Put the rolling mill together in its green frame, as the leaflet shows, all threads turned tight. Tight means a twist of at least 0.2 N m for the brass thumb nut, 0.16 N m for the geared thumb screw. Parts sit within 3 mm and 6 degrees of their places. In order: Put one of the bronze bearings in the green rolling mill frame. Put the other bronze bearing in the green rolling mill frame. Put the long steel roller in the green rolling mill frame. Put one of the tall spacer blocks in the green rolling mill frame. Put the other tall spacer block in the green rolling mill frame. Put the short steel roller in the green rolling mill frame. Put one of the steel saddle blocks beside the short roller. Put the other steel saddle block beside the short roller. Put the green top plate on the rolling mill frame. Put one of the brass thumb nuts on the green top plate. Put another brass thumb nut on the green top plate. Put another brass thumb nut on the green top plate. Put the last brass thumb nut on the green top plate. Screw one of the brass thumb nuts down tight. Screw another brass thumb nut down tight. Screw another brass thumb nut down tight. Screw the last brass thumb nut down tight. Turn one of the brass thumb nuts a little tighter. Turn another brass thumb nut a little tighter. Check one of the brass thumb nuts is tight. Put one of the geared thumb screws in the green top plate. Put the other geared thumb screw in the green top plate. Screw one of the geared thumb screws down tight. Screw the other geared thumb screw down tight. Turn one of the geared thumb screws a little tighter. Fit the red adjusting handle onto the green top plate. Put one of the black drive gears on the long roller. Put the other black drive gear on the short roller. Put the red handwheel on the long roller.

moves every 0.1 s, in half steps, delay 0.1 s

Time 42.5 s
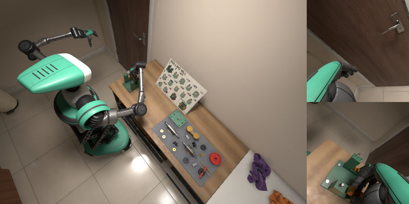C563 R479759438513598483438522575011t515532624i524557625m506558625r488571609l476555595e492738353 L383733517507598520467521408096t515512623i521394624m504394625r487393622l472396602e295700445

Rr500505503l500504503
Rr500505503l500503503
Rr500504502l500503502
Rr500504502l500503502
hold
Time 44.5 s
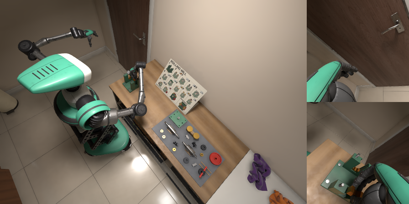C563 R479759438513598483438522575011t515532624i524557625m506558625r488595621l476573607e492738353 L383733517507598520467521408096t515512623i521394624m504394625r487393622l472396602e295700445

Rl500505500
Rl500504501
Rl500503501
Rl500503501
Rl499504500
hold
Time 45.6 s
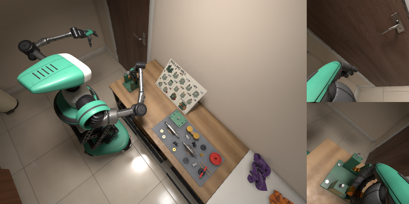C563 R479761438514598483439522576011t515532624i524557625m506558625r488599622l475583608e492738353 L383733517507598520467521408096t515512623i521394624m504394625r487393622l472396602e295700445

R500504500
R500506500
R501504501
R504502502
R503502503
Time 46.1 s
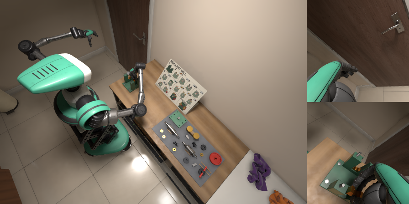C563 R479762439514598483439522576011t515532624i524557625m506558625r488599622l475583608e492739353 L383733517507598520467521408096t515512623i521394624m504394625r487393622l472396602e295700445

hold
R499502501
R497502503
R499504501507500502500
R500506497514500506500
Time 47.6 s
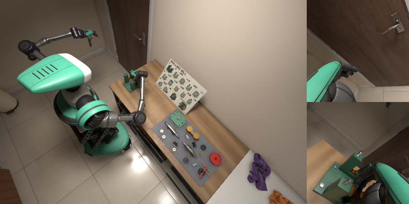C563 R480768438505600505437500578011t515531625i524557625m506557625r488599622l475583608e491747341 L383733517507598520467521408096t515512623i521394624m504394625r487393622l472396602e295700445

R496542498500494489500l500503500
R494542497501496486500
R494540497502498487500
R496536496502500490500l500503500
R497532497
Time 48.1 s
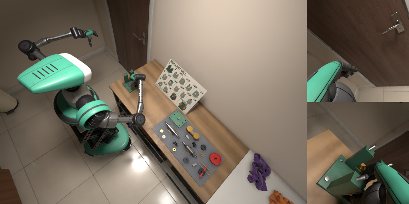C563 R479778438515599507434505575011t515531625i524557625m506557625r488599622l475586608e490751339 L383733517507598520467521408096t515512623i521394624m504394625r487393622l472396602e295700445

R497526497l500503500
R497522497
hold
hold
R499504499l499505499
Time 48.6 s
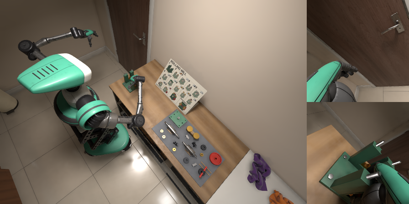C563 R479783438516598507435505576011t515531625i524557625m506557625r488599622l474590608e489753337 L383733517507598520467521408096t515512623i521394624m504394625r487393622l472396602e295700445

hold
Rt498491500i501506500m501507500l499505498
Rt498485499i500506500m501506499l499505498
Rt498485499i499506500m501506499
Rt498484498i499506500m501507500l499502499
Rt500497500i500507500m500508501
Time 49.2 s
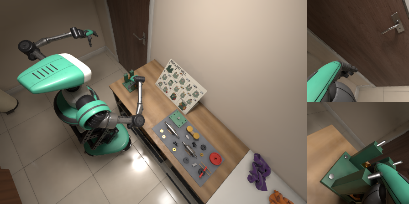C563 R479783438516598507435505575031t513517624i523563625m507564624r488599622l473599605e489753337 L383733517507598520467521408096t515512623i521394624m504394625r487393622l472396602e295700445

Rt500505501i499507500m498506501
Rt501509501m497503500
Rt501507500m497501500l500499501
Ri499501500
Rt500502500l501500500
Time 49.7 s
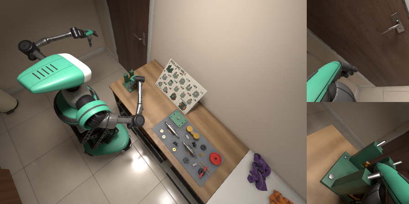C563 R479783438516598507435506575035t513521624i522571625m504571625r488599622l472598605e489753337 L383733517507598520467521408096t515512623i521394624m504394625r487393622l472396602e295700445

Rl500501500
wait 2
R500480500
R500460500t501500500
R500438500t501500500e515474510
R500426500t500500501e518468513
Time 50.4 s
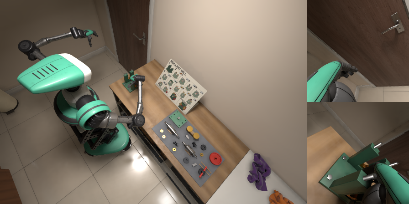C563 R479779438516598507435506575034t513523624i521571625m504571625r488599622l472597606e489752338 L383733517507598520467521408096t515512623i521394624m504394625r487393622l472396602e295700445

R500416500t499500500
R499416499
R500426500
R500442500
R500468500
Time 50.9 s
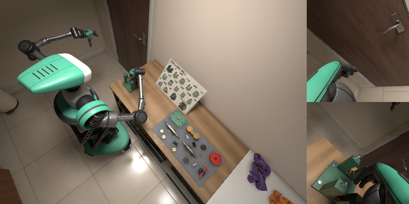C563 R479759438516598507435505576034t513523624i521571625m504571625r488599622l472597606e493743342 L383733517507598520467521408096t515512623i521394624m504394625r487393622l472396602e295700445

R500488500
hold
hold
hold
Rt500496501i500505502m500502501
Rt501486502i500514502m500511502r500502500l500502499
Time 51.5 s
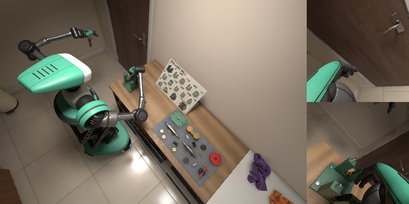C563 R479755438516598507435505575034t513523624i521572625m504571625r488599622l472597606e494742344 L383733517507598520467521408096t515512623i521394624m504394625r487393622l472396602e295700445

Rt502476501i500527500m500520502r500504500l500504498
Rt502475499i500527498m500525501r500506500l500505497
Rt502481498i500516498m500518500r500505500l499506497
Rt501487497i500507498m500514498r500504500
Ri500503499m500509498
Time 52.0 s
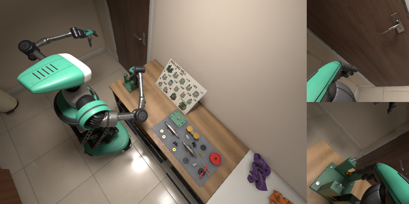C563 R479755438516598507435505575094t515492624i521604625m504599627r488605622l472602604e494742344 L383733517507598520467521408096t515512623i521394624m504394625r487393622l472396602e295700445

hold
hold
R519494477500508500500t500504501i500499500m500500499r500499500l500499500
R540486452500518503500t500512502i500493501m500494500r500493500l501495503
R555478430498528504500t500517501i500489500m500488500r500488500l501492504
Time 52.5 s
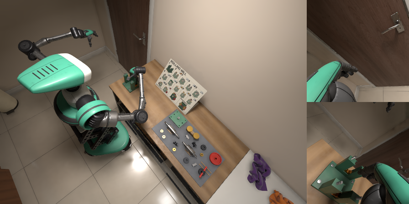C563 R482754435516599506438505578096t515490623i521602626m504605625r488606622l472603603e494742342 L383733517507598520467521408096t515512623i521394624m504394625r487393622l472396602e295700445

R565476417498532504500t500514500i500493499m500487500r500489500
R571474409498534504500t500511500i500496498m500488500r500489500l500493503
R573474408500536506500t499505500i500493499m500489500r500488500l500493503
R574478409500538506500t500504500i500495500m500495500r500496500l500491503
R576484408497538506500i500494500m500496500r500495500
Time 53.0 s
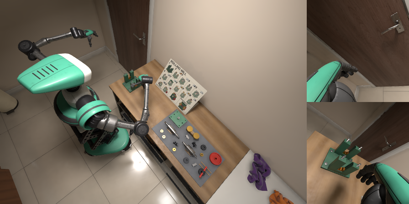C563 R500747412513599502464503593064t515509624i521588625m504586625r488587622l472592608e497740319 L383733517507598520467521408096t515512623i521394624m504394625r487393622l472396602e295700445

R576492405497536506500t500504500i500499500m500499500
R577496404498536504500t500509500i500497500m500498500
R576498405500538506500t500501500m500499500e475460406
R576500405500538506500t500497500m500499500
R576502405501536504500
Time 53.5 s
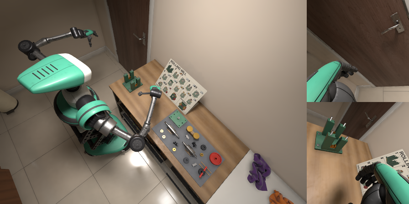C563 R520746386507600498498502600055t515514624i521584625m504584625r488584622l472586610e493732294 L383733517507598520467521408096t515512623i521394624m504394625r487393622l472396602e295700445

R576506405501536504500
R573522408501536504500
R570538413500534503500e455362440
R565554417501532501500e463374466
R564566422501532501500e475426485
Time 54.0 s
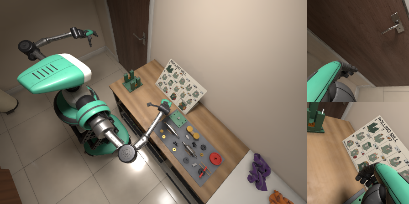C563 R539752362503600498530501595058t515511624i521583625m504584625r488584622l472586610e482709274 L383733517507598520467522408096t515512623i521394624m504394625r487393622l472396602e295700445

R562574423503530503500
R558580427503528503500
R555574430501528501500
R549568438500526500500
R539554450500520500500
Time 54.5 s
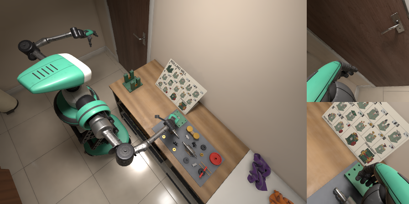C563 R555771342500600500554500584058t515511624i521583625m504584625r488584622l472586610e479700272 L383733517507598520467521408096t515512623i521394624m504394625r487393622l472396602e295700445

R527540464500514500500
R515520481
R504506493500502500500
R500500500
hold
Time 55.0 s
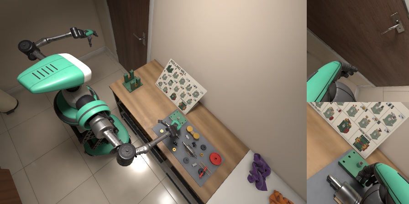C563 R560778336499600501562500579058t515511624i521583625m504584625r488584622l472586610e480704272 L383733517507598520467521408096t515512623i521394624m504394625r487393622l472396602e295700445

R499502501
R500516500
R500534500501498499500
R500542500
R500540500
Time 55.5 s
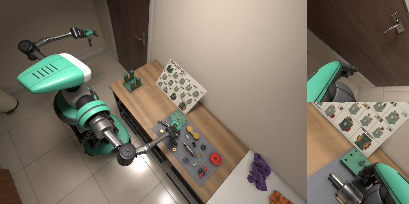C563 R560783336500600501561499579058t515511624i521583625m504584625r488584622l472586610e481706272 L383733517507598520467521408096t515512623i521394624m504394625r487393622l472396602e295700445

R500534500
R500524500
R499512501
hold
hold
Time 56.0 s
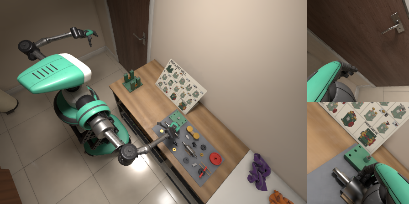C563 R560790336500600501561499579058t515511624i521583625m504584625r488584622l472586610e482710273 L383733517507598520467521408096t515512623i521394624m504394625r487393622l472396602e295700445

hold
R500500500501500501500t500505500i500495500m500495500r500495500l500497499
hold
Rt500505500i500495500m500495500r500495500l500497500
Rt500504500i500495500m500495500r500495500l500495500
Rt500504500i500495500m500495500r500495500l500494500
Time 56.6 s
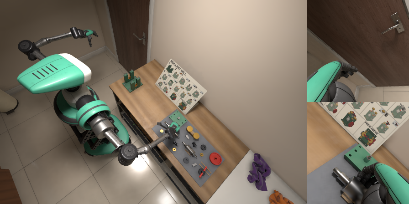C563 R560790336499600502561499579048t515515624i521578625m504578625r488578622l473583609e482711273 L383733517507598520467521408096t515512623i521394624m504394625r487393622l472396602e295700445

Rt500504500i500495500m500495500r500495500
Rt500504500i499500500m500495500r500495500l500495500
Rt500499500i500501500m500495500r500495500l500494500
Rm500495500r500495500
Rt500506499i500496499m500499499l500496500
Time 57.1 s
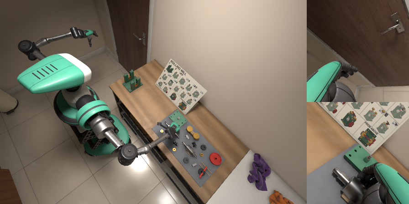C563 R560790336499600502561499579041t515518625i521576626m504572626r488570622l472573609e482711273 L383733517507598520467521408096t515512623i521394624m504394625r487393622l472396602e295700445

Rt501518496i500490498m500496498
Rt502524495i500488498m500494498
Rt501521495m500493498r500496499
Rt501521495i500488498m500492498r500495499l500499500
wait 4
R499496499
hold
hold
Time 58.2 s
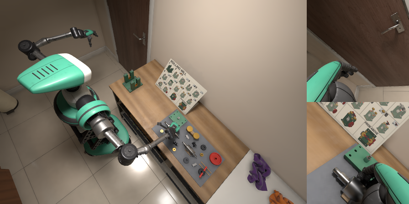C563 R560790336499600502561499579037t516521624i521574625m504571625r488568622l472570609e482710273 L383733517507598520467521408096t515512623i521394624m504394625r487393622l472396602e295700445

Rt500522494i499487497
hold
Rt501525493i499485497m501491497
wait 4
R500480500e496500496 Le500500500
R499464501
R496442507t501528492i500483496m500490497
R487430512t500530491
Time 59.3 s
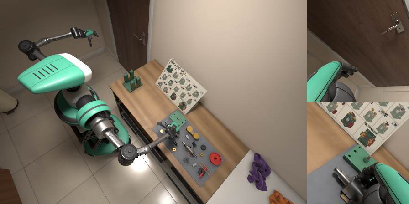C563 R560788336499600502561499579037t516521624i520574625m504571626r487568622l472570609e481710272 L383733517507598520467521408096t515512623i521394624m504394625r487393622l472396602e295700445

R473422533
R460428551
R454434562
R450440563
R450440563
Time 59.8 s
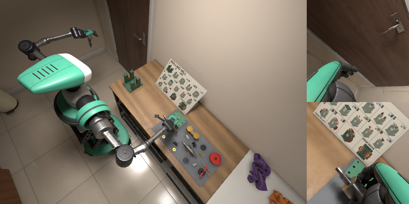C563 R552772346499600502561499579037t515521624i521574625m504571626r487568622l472570609e478703270 L383733517507598520467521408096t515512623i521394624m504394625r487393622l472396602e295700445

R448442562
R451442562
R450444563
R447448566
R445454567
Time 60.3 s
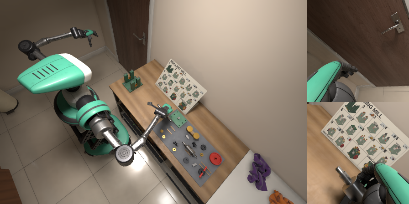C563 R539758362499600502561499579037t515521624i521574625m504571626r487568622l472570609e479704271 L383733517507598520467521408096t515512623i521394624m504394625r487393622l472396602e295700445

R444464569
R441474571
R439484573e536568551
R441490574e536564559
R441492574501500501500
